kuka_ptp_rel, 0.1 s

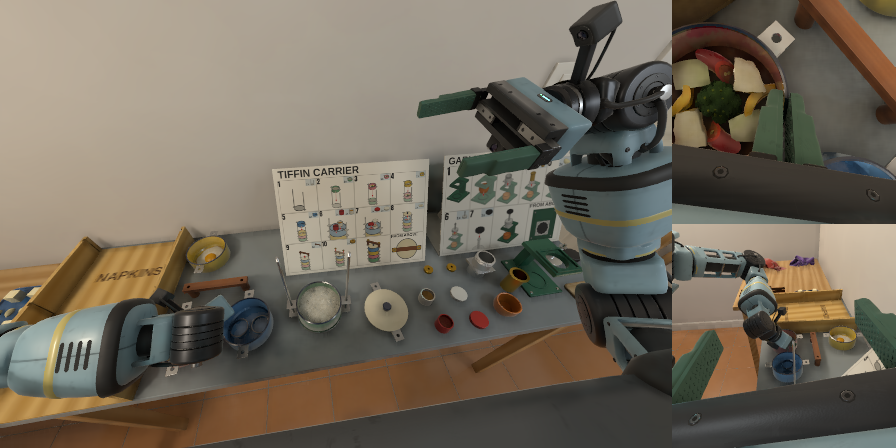R joints 70 40 -6 111 -56 79 -39, 430 -179 454, -2 99 -12, 99 4 17, 110. L joints 90 47 -102 127 -153 101 126, 433 270 45, 49 41 -77, 64 -76 0, 4. Torso joints 436. Base. Head -7 45. Camera 178 -10 569, 70 -9 -71, -13 -99 0

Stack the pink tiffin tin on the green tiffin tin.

L: PTP_REL {A1 0.46, A2 0.18, A3 0.51, A4 0.67, A5 0.66, A6 0.62, A7 -0.27}
L: GRIP(0.0)
